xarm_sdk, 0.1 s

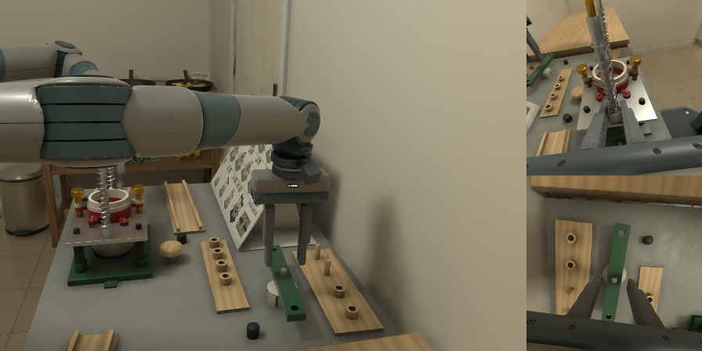R 777 -231 893, 0 0 -100, -100 9 0, 50. L 461 94 916, -1 -83 -56, -100 1 -1, 24. Base. Camera 536 -932 1326, 25 90 -35, 97 -25 4
right.set_servo_cartesian([777.2, -231.2, 893.4, -179.9, 0.2, -95.2])
right.set_gripper_position(334)
left.set_servo_cartesian([461.2, 94.4, 915.8, -179.4, -56.1, -91.3])
left.set_gripper_position(158)
base.move(0.0, 0.0, 0.0)

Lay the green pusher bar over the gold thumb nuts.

right.set_servo_cartesian([776.9, -230.2, 894.0, -179.9, 0.2, -95.2])
left.set_servo_cartesian([460.8, 94.4, 913.4, -179.1, -55.9, -91.5])
left.set_gripper_position(92)
base.move(-0.1, 0.0, 0.0)
